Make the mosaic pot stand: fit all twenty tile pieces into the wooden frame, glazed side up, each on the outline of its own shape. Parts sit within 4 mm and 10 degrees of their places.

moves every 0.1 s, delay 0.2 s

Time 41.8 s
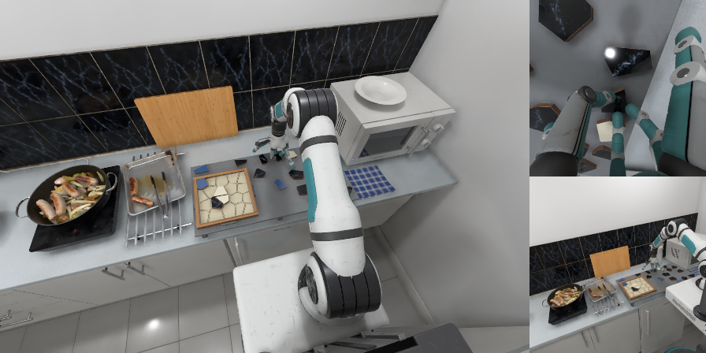C555 R516708427500600500550500587025t500480646i605466635m512516647r488517646l396466637e527582347

R500488499i494502504l505502503
R499482499i494502504
R493481495i493502504l505501503
R485483490500502500500l505501503
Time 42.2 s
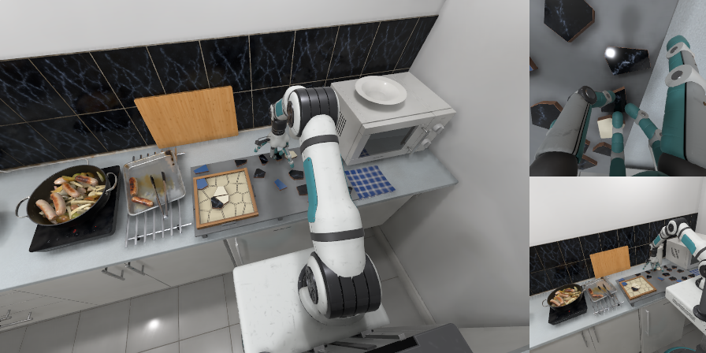C555 R515703427500600500550500587024t500480647i598468641m512516647r488517647l403469641e527580345

R469486484500504500500
R455489477500506500500i497501501
R446493473500507500500
R444495472500507500500i497501501
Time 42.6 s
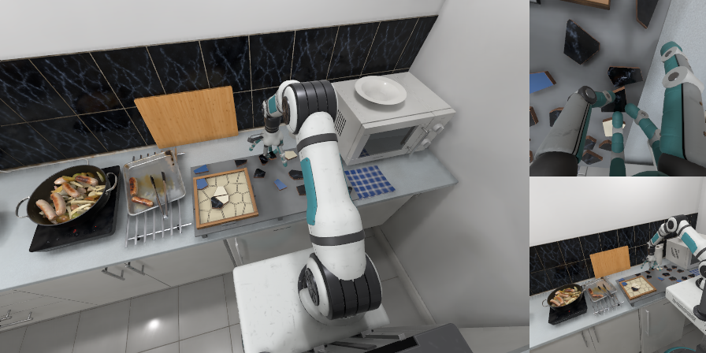C555 R503698420500600500554500584024t500480647i592470644m512516647r488517647l407470644e521574341

R444497471500507500500
R445497471500508501500
R445498472499508501500
R445498472499507501500
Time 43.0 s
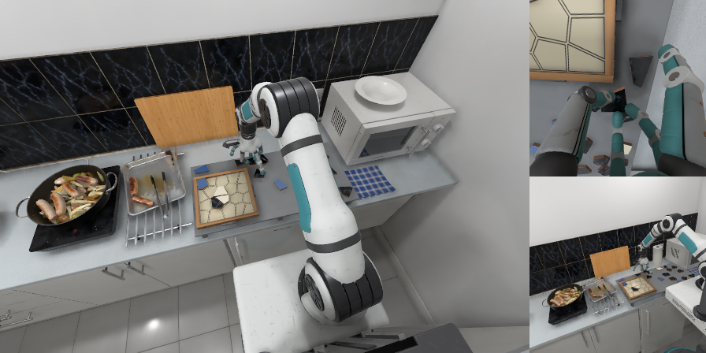C555 R478697409500600500563500577024t500480647i589471645m512516647r488517647l407470644e510570335

R444499472500507500500
R446500472500507500500
R451504474500507501500
R458506478500506501500
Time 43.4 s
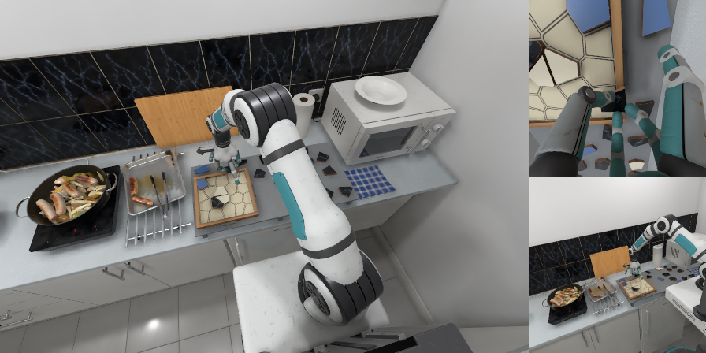C555 R454697397501600500571500570024t500480647i589471645m512516647r488517647l407470644e498571329

R471507484500504501500
R483507490500502501500
R493504495
hold
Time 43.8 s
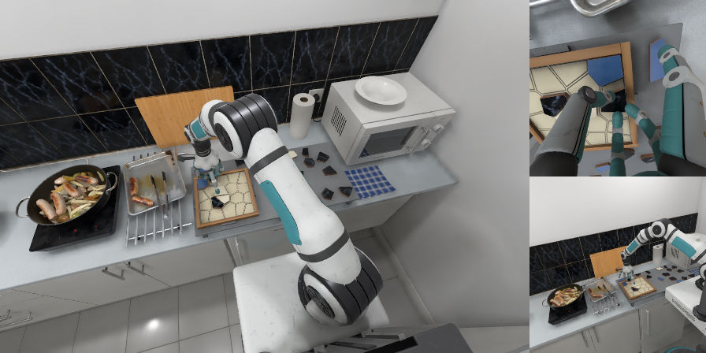C555 R441700390500600500576500565024t500480647i589471645m512516647r488517647l407470644e491575327

hold
hold
R502500500
R503502501500501500500
R503504501
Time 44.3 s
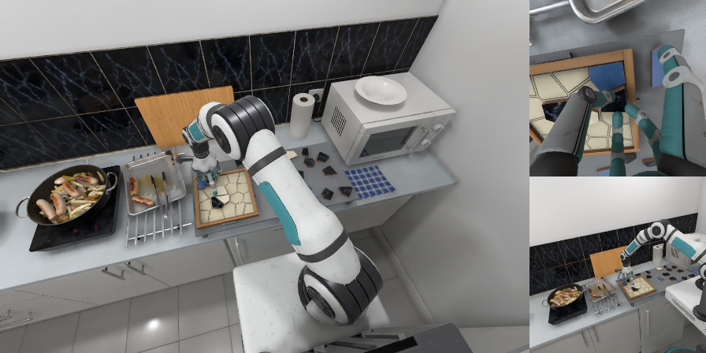C555 R440701390500600500576500565024t500480647i589471645m512516647r488517647l407470644e491575327

R502504500
R502504499
R501504499
R501503499
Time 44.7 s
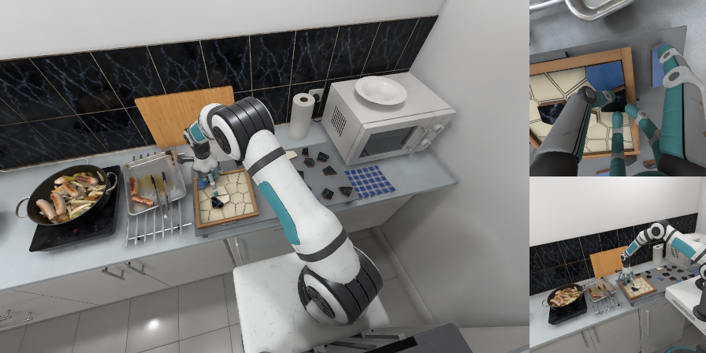C555 R440703391500600500576500564024t500480647i589471645m512516647r488517647l407470644e491577328

R501501499
hold
hold
hold
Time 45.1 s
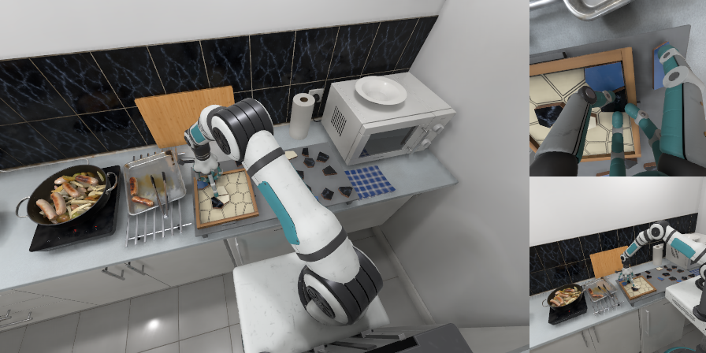C555 R440704390500600500576500565024t500480647i589471645m512516647r488517647l407470644e490577328

Rt500507496i501500500m495495496r504495497l500500499
R501497499t500499498i509497496m500501498r500501498l493498495
R501496499t500488500i513496492m506510500r494509500l487496492
R501495499t500483500i518494487m509514500r491513500l487496491
R502493499t500486501i515495489l488496491
R502490500i509497493m505507500l491497492
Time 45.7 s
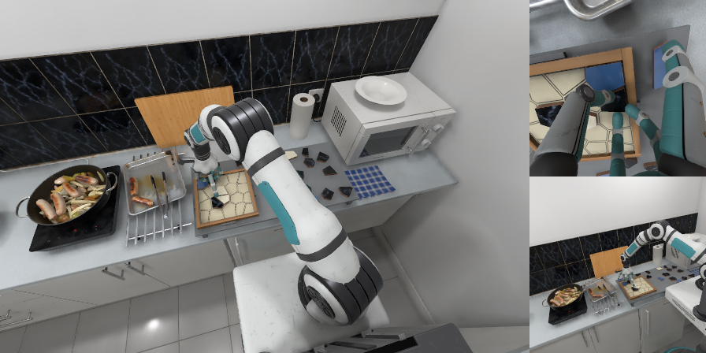C555 R440703390500600500576500565036t500473646i599468640m515520646r485521646l398467638e491577328

R504488502500496500500i505499496
R508488505500490500500
R514491511500480500500
R519493517500472500500l498499498
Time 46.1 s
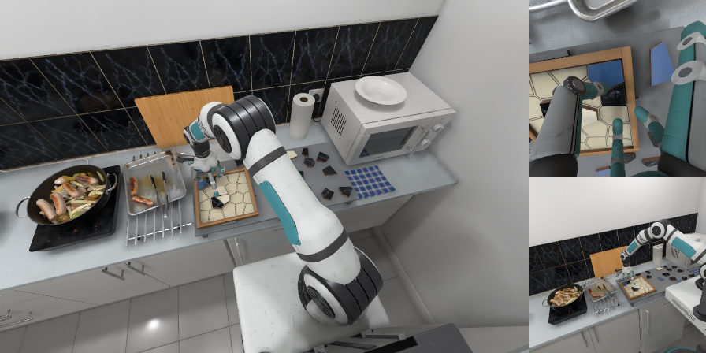C555 R441699391500600500573500568057t500463647i612464630m521530647r479529646l390464632e492574327

R522495520500468500500
R522497520500466500500
R522498519500465500500l496499496
R522498519500465500500
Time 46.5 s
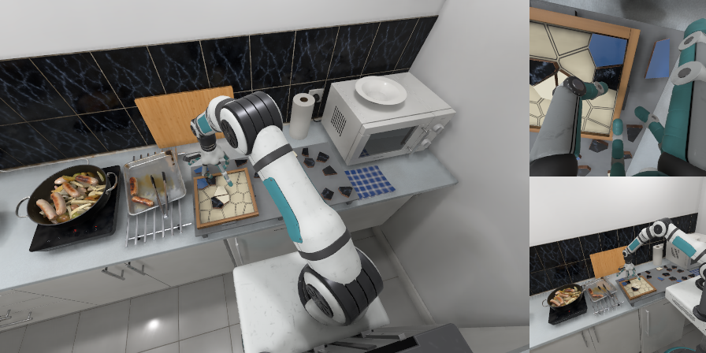C555 R449697399500600500540500592058t500463647i613464629m522530647r479530646l391464633e496575331

R523499520500465500500
R523501520500465500500
R523503520501466500500
R522504519501466500500
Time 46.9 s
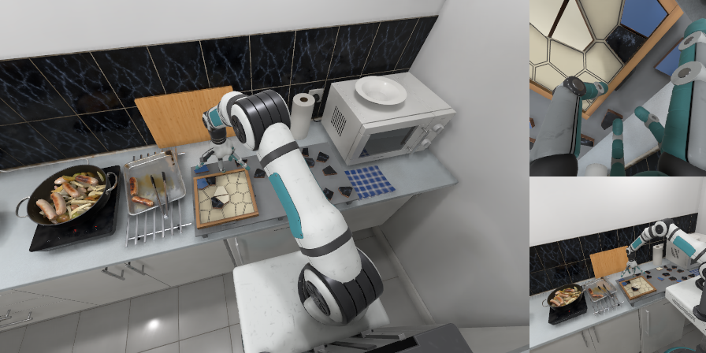C555 R458697407500600499488501599058t500463647i613464629m522530647r479530646l391464632e501577335

R520505517500469500500
R517506514500473500500
R513505511501481500500
R509505506500489500500
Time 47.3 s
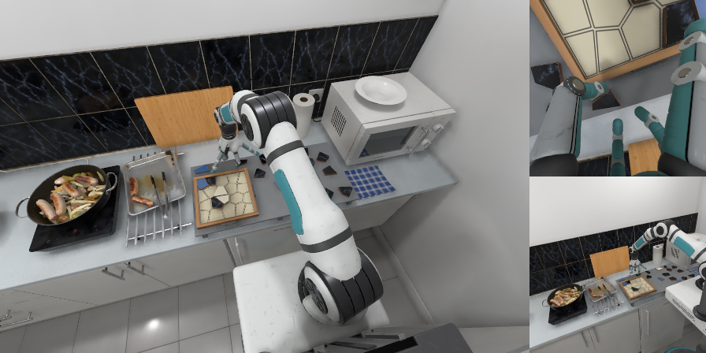C555 R466699415500600499444500583058t500463647i613464629m522530647r479530646l391464632e504581339

R504502502500495500500
R502500500
hold
hold
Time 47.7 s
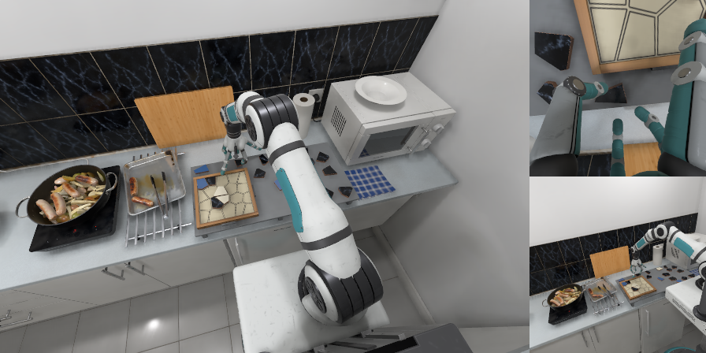C555 R469702418500600500432500573058t500463647i613464629m522530647r479530646l391464632e505583340

R502505499t500504500m498497500r502498500
R501510499t500507500m496494500r504495500
R501513499t500510500m494492500r505492500
R501511499501499501500t500510500m493491500r506491500
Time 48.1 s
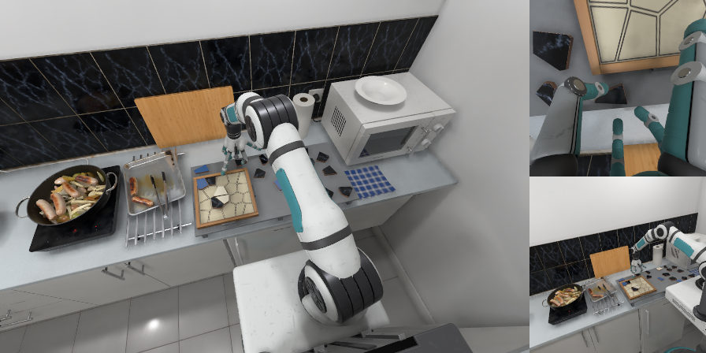C555 R469704418500600499432501573052t500467647i613464629m520527647r480528646l391464632e505584341

R501507499t500511500m493491500r507491500
R502504499500500500500t500511500m493490500r507490500
Rt500502499m499498499r501499499
R501500499t500505498i498500501m497496498r502496498l498500498
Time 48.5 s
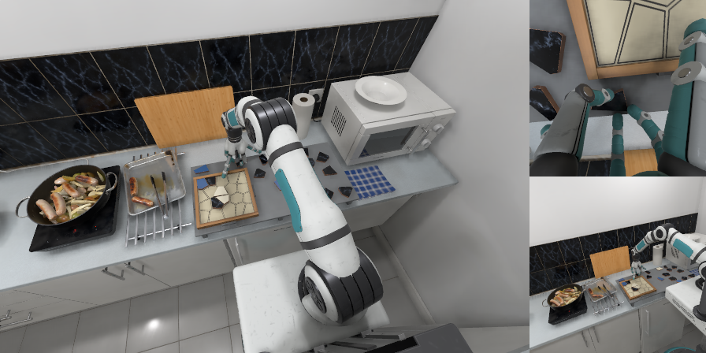C555 R469708418500600500431500573026t500480647i613464629m512517647r487517647l391464632e504586342

Rt500508497i495501504m495493496r504494497l501501501
Rt500508497i494502505l504501503
Ri494502505m494493496r505494497l505501504
Rt500508496i494502505l504501503
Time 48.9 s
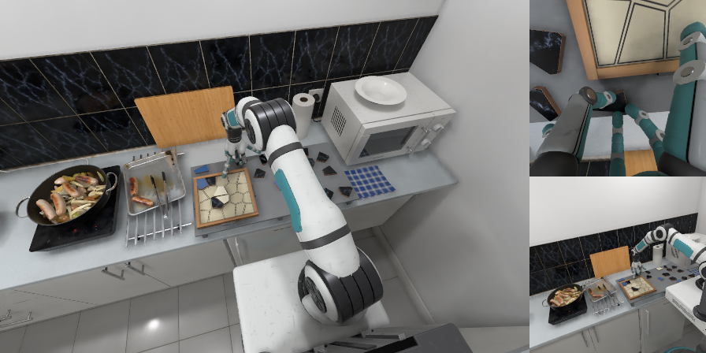C555 R469708418500600500432500573022t500482647i609465632m512515647r488516646l394466636e504586342

R501500499i494502505l502501502
R501497499i494502504
R501493499i494502504l501500500
R501485499i493502504l501500500
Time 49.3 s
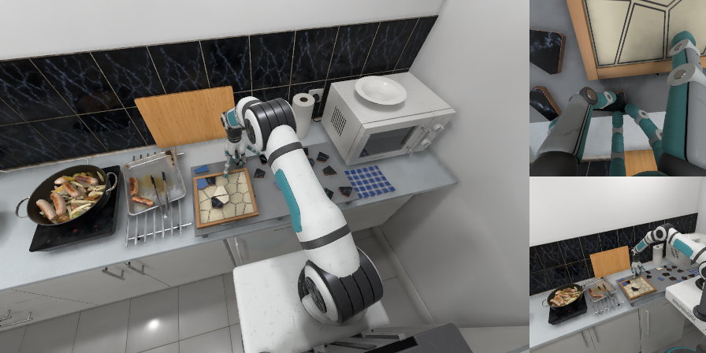C555 R469707418500600500432500573022t500482646i602467638m512515647r488516647l399467640e504586342

R501479498500499500500i493502504l502501501
R499479494500495500500i493502504l505502503
R494484488500489500500i494502503l506502503
R486488478500479500500
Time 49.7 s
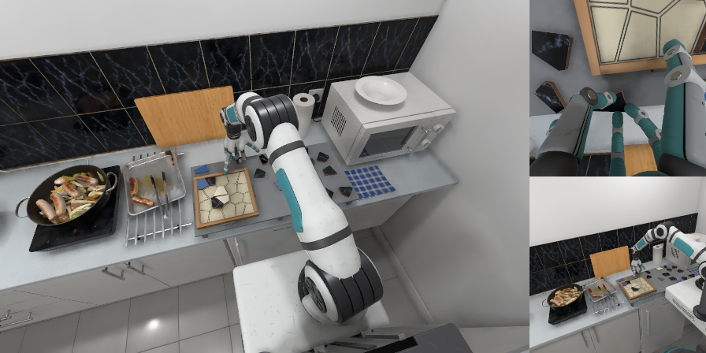C555 R468701417500600500429500571022t500483646i594470643m512514647r488516647l402468641e505581340

R480492469500470500500i497501501l504501502
R477494463500465500500l504501502
R476495462500463500500
R476496462499462500500
